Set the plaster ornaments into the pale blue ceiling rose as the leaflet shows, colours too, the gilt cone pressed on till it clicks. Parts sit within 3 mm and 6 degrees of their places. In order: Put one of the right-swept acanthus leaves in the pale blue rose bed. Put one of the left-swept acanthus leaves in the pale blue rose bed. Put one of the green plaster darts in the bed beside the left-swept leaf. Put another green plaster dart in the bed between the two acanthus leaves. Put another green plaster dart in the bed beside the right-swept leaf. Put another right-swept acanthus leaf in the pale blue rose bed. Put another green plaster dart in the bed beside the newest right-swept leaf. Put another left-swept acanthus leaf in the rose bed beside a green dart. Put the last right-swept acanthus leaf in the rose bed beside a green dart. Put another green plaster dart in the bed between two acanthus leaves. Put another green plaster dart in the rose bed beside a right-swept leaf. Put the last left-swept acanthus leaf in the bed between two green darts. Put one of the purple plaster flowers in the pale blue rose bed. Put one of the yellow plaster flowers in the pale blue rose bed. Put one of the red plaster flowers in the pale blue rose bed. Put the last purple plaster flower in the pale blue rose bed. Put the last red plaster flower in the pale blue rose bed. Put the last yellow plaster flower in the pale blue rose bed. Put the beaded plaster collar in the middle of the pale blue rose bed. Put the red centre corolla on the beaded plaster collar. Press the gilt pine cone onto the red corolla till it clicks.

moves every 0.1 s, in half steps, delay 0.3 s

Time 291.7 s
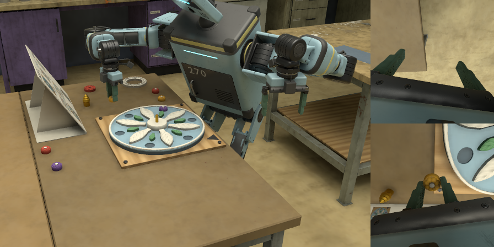C527 R424687667499600501560501420035e396642741 L579650562500600499599500513110e634626606

R530500397497504499500
R530504397
R526506398498502501500
R526512404500504500500
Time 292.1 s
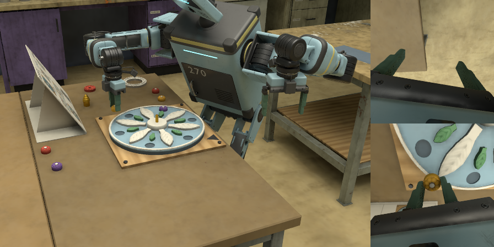C527 R431687644499600500557501418035e401642717 L579650562500600499599500513110e634626606

R519516432
R511520458
R502514482498500501500
R501506496
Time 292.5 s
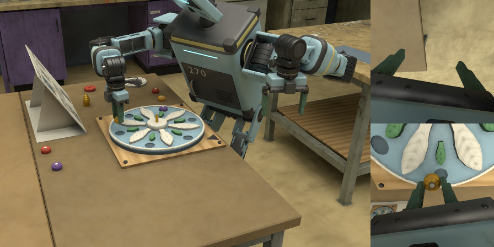C527 R437689622500600501555501416035e411642696 L579650562500600500599500513110e634626606

hold
hold
R498510501e498496501
R496522499
R496526499
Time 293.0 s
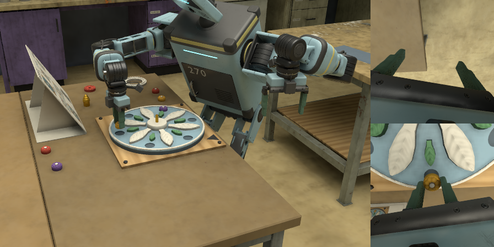C527 R437692619499600500555500416035e415644692 L579650562500600500599500513110e634626606

R498526501
R500520500
R500514500
R500510500
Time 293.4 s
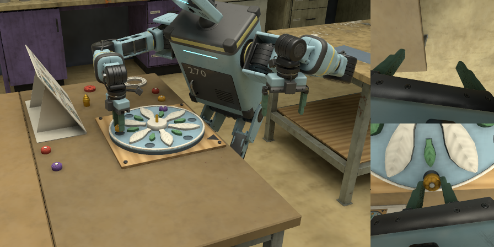C527 R437695619499600500555500416035e415645692 L579650562500600500599500513110e634626606

R500508500
hold
hold
hold
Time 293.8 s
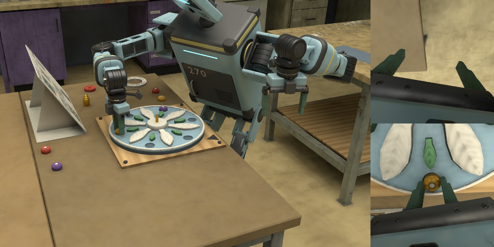C527 R437699619499600500555500416035e415646692 L579650562500600500599500513110e634626606

R500500500500500500510
R500500500500500500508
hold
hold
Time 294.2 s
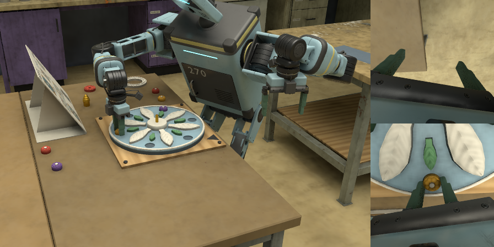C527 R437699619499600500555500416035e415647692 L579650562500600500599500513110e634626606

R500496500 L499502496500498500460
R499474503 L495518479500482500460
R497452510 L488534460500464500460
R487450536 L483546446500446500464
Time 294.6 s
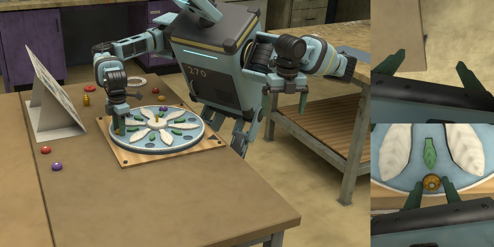C527 R437699619499600500555500416043e415647692 L579650562500600500599500513109e634626606

R475458568 L483550440500434500500
R467468588e450486581 L482546443498430501500
R466476598500500500500e452486587 L483544446497430499500
R465480601e457492595 L484544448500430500500e466498482
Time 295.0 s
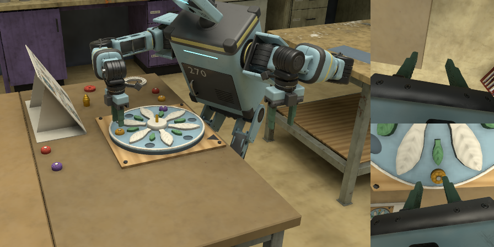C527 R435690624499600500555500416043e412643695 L576658552500600500590500544053e630626603

R463484602e462496598 L484544448500428500500e466494480
R463484602e470494602 L484540448498428501500
R466486603e478494601 L485542450497430499500
R465484601 L486544448499430498500
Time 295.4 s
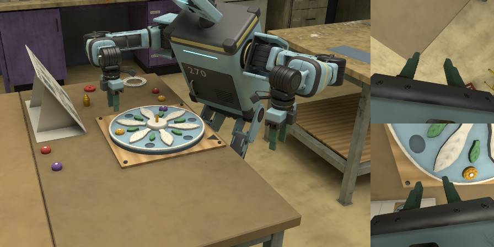C527 R428685646499600499555500416043e402641714 L573668540500600500554500584052e623626598

R465484599 L485544446500430500500
R465486601 L483548445498432501500
R465486601 L483546445498438501500
R465484601 L486538454500456500500
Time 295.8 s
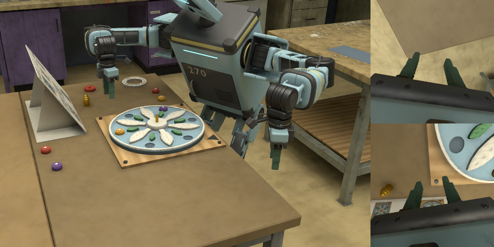C527 R420681669499600499555500416043e396640738 L570677529501600501502499600052e613626593

R465484599 L489528468500474500500
R466484597 L494514483498486501500
R470486591
R476488572
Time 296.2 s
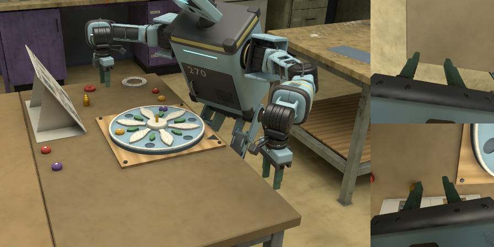C527 R412678691499600499555500416043e398639762 L567686518500600501463499593052e598630588

R484492546 L500500500
R491498522
hold
R500500500
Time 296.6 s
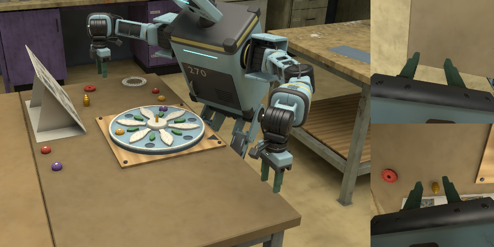C527 R407675709499600499555500416043e406637783 L566687517500600500459500591052e595631588

hold
hold
B500500495
B501500487
B501500477
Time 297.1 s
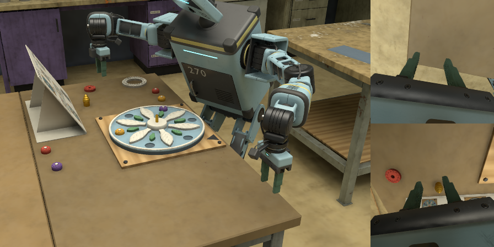C527 R406675711499600500555500416043e407637786 L566687517500600500459500591052e595631588

B501500468
B501500459
B502500452
B502500445
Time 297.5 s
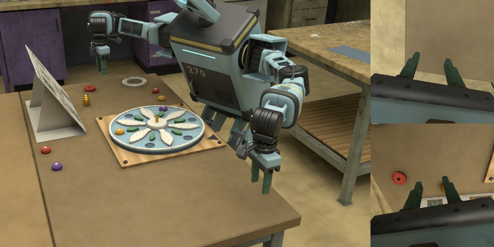C527 R405675717499600500550500414043e410637790 L556687515500600500464500593052e590631585

B502500438
B503500433
B503500428
B503500424
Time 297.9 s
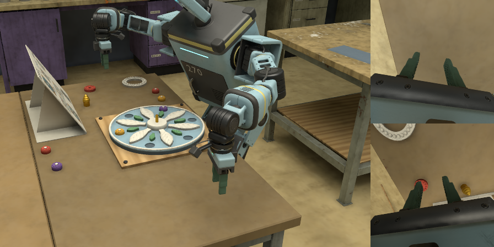C527 R406675738499600500536500407043e421637808 L523687515500600500479500598052e569631579

B503500422
B503499420
B503499420
B502500421
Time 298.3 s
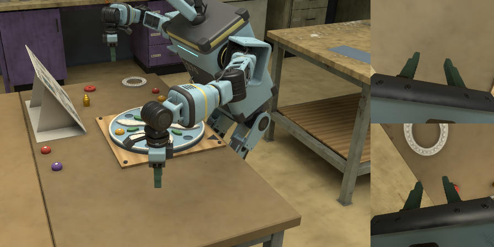C527 R412675766499600500514500401043e442637831 L476687523500600500501500600052e537631575

B502500424
B503500427
B503500431
B502500436
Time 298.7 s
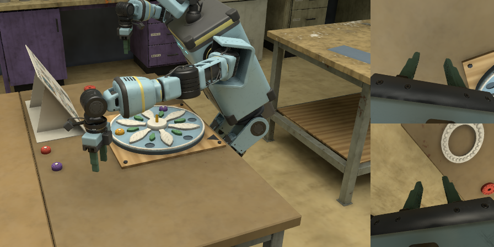C527 R427675796499600500490500401043e471637851 L429687544500600500526500597052e501631580

B502500442
B502500449
B502500457
B501500466
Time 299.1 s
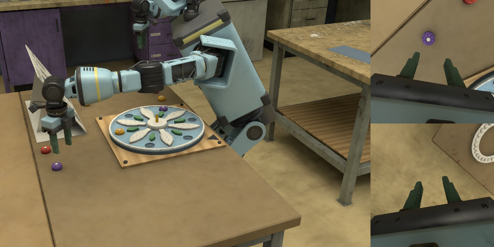C527 R444675817499600500469500405043e500637862 L394687570500600500545500589052e471631591

B501500474
B501500483
B500500492
hold
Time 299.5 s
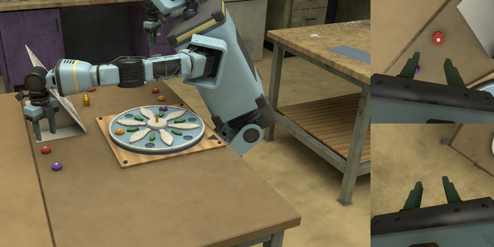C527 R456675828499600500458500409043e519637866 L376687589500600500556500583052e453631601

hold
hold
hold
L499530503
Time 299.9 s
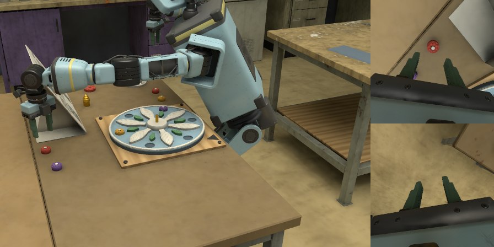C527 R459675829499600501456500410043e524637866 L373687593500600500558500582052e449631604

L497558503
L497570503
L497564503
L499546503
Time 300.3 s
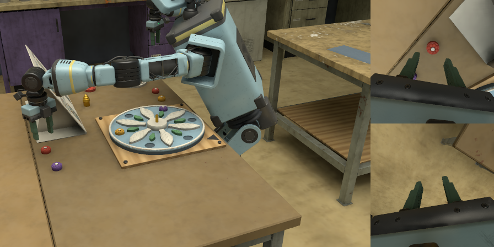C527 R459675829499600501456500410043e524637866 L373694593500600500558500582052e449634604

L501528502
L500514500
L500508500
hold
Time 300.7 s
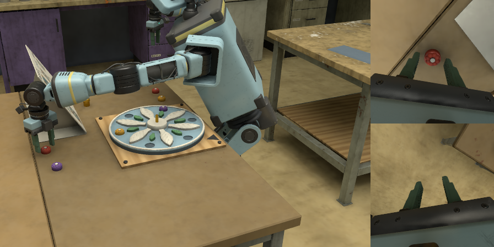C527 R459675829499600501456500410043e524637866 L373704593500600500558500581052e448638605

hold
L500500500500500500480
hold
hold
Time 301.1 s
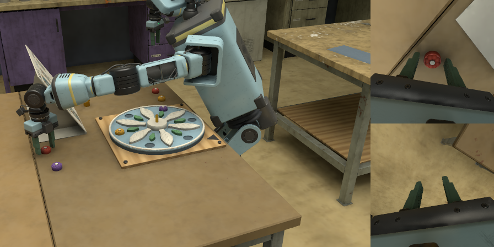C527 R459675829499600501456500410043e524637866 L373705593500600500558500581052e448639605

L499500498500500500495
hold
hold
hold
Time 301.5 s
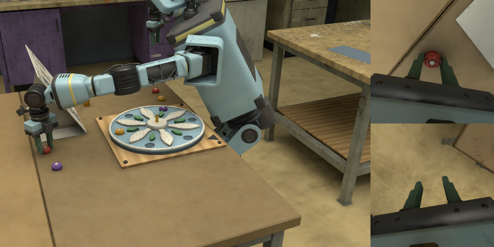C527 R459675829499600501456500410043e524637866 L373705593500600500558500581035e448639605

hold
L500470500
L504440499
L517424494
L536426488
L560444477
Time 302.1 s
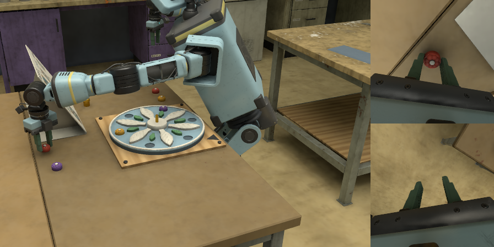C527 R459675829500600501456500410043e524637866 L373701593500600500558500581034e448638605

L581470472
L595488473
L602496482
L603500492499502498500
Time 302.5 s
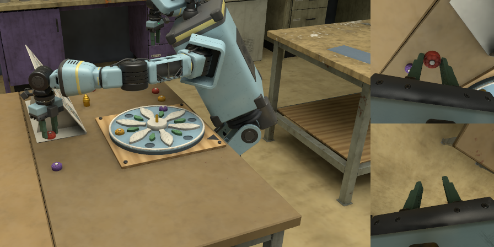C527 R459675829499600500456500410043e524637866 L383687590500600500558500582034e457631596

L601500499499508498500
L601500505500518500500
L603500509502528499500
L604500513501538497500
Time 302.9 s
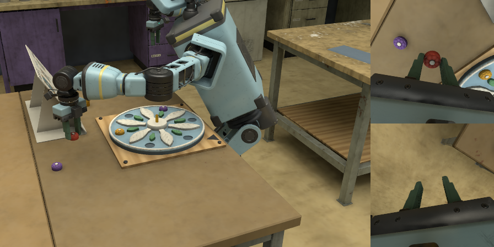C527 R459675829499600500456500410043e524637866 L405687587500600499559501581034e479633581

L603500515499542498500e590532490
L601500516499544498500e587538495
L601500516501546497500e589544501
L601502516501546497500e593536506
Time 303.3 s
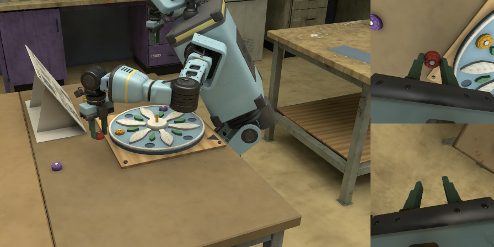C527 R459675829499600500456500410043e524637866 L428687589499600499576501565034e500639575

L603506517501546497500e595512511
L599510516501540497500e601492516
L587512514501532497500e589488520
L565516509501522497500e568494519
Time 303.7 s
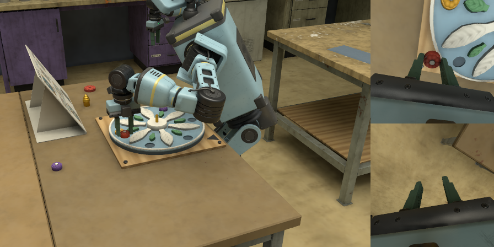C527 R459675829500600501456500410043e524637866 L450687593499600499593501535034e520648575

L538518506502514499500
L516512503
hold
hold
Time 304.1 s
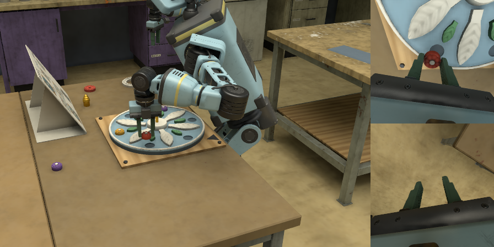C527 R459675829499600501456500410043e524637866 L467690595500600500599500515034e540647579

hold
L503512501
L506526504
L503530503
L501528502
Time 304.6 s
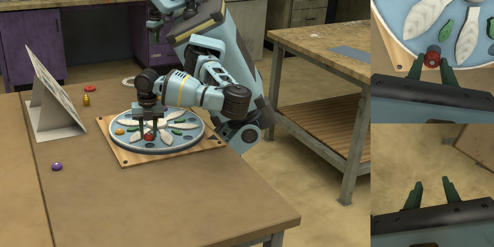C527 R459675829499600501456500410043e524637866 L468691596500600500599500513034e542647580

L500520500
L500514500
L500510500e501508502
L500508500
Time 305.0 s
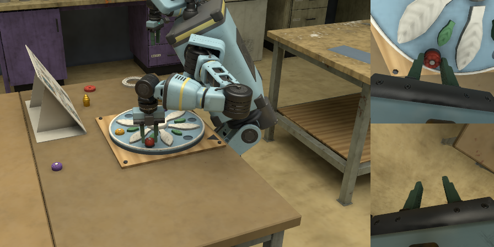C527 R459675829499600501456500410043e524637866 L469697596500600500599500513034e544647580

hold
hold
L499502498500500500510
L499502498500500500508
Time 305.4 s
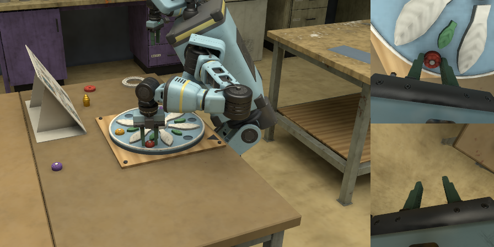C527 R459675829499600501456500410043e524637866 L469699596500600500599500513034e544647580

hold
hold
L500486500
L497462499
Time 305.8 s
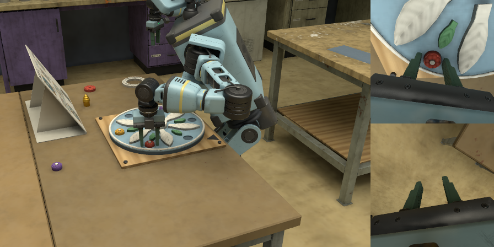C527 R459675829499600501456500410043e524637866 L469700596500600500599500513043e544647580

L478452493498500501510
L447462480e442496480
L420476471500498500500
L403486466502496499500
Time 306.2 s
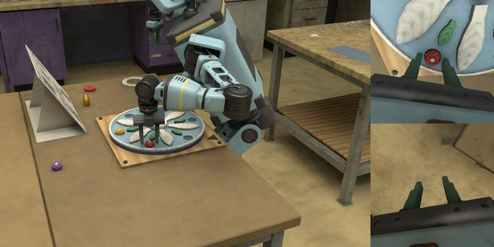C527 R459675829499600501456500410043e524637866 L469696596500600500599500513042e543647580

L399494465500496500500
L400498463500496500500
L400500461500494500500
L398502463
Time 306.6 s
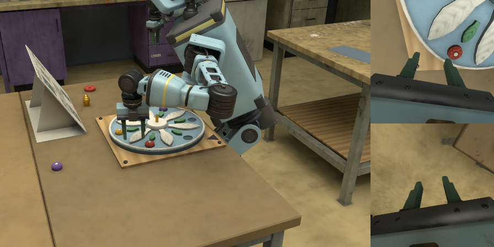C527 R459675829499600501456500410043e524637866 L453690590500600500599500515052e527644575

L398502463498496501500
L400502463498494501500
L398502461499494503500
L398502461499496503500e402484528
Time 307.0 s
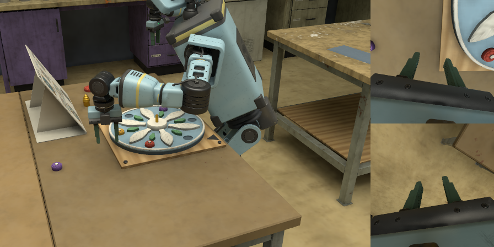C527 R459675829499600501456500410043e524637866 L430689582501600501598499518052e506640574

L403506464498496501500e402484536
L410508466e403488544
L424512469498498501500
L443516477
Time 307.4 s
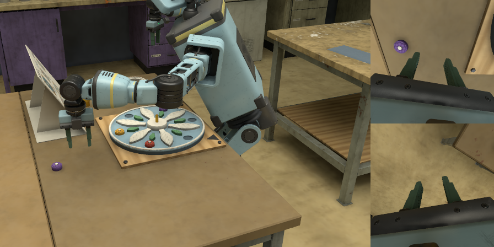C527 R459674829499600501456500410043e524637866 L408689574500600501598499522052e484637579

L465520485
hold
L499504496
hold
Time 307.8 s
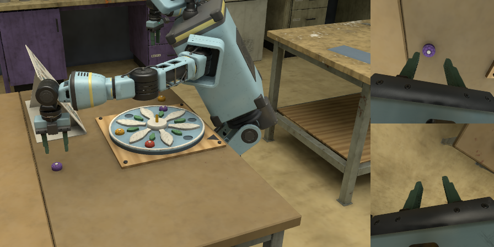C527 R459675829499600501456500410043e524637866 L391692568501600500597499524052e465636589

L500500500500498500500
hold
hold
L503520497
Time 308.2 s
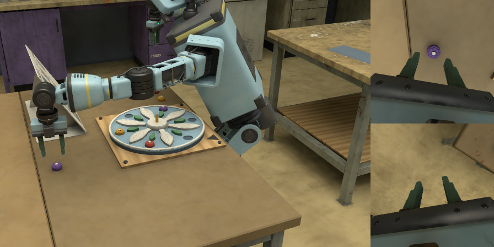C527 R459675829499600501456500410043e524637866 L390693566500600499597500524052e462637591

L507538495
L507546495
L504544499
L502534499
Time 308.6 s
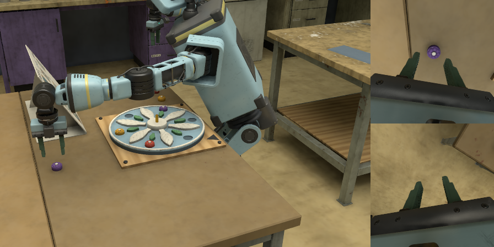C527 R459675829499600501456500410043e524637866 L390694566500600500597500525052e462637591

L502522499
L500514500
L500508500
hold
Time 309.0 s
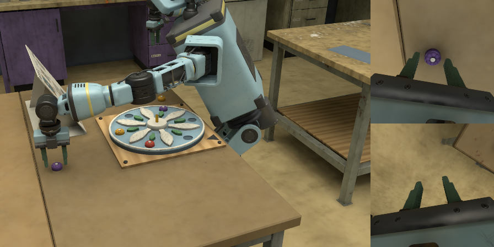C527 R459675829499600501456500410043e524637866 L391704566500600500597500525052e463641590

hold
L500500500500500500480
hold
hold
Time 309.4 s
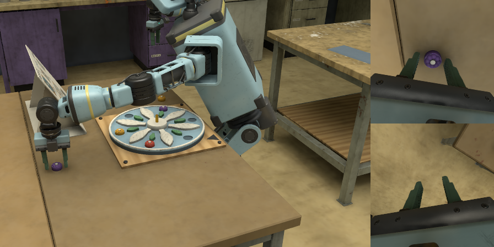C527 R459675829499600501456500410043e524637866 L391706566500600500597500524052e463641590

hold
L500500500500500500496
hold
hold
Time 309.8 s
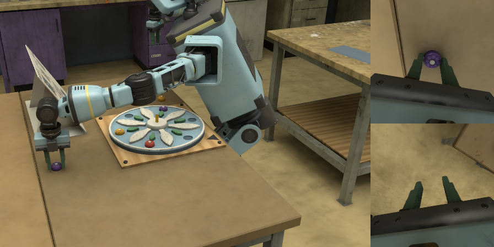C527 R459675829499600501456500410043e524637866 L391706566500600500597500524035e463641590

hold
L500474500
L500448500
L500428500
L500424500
L500440500
L500462500
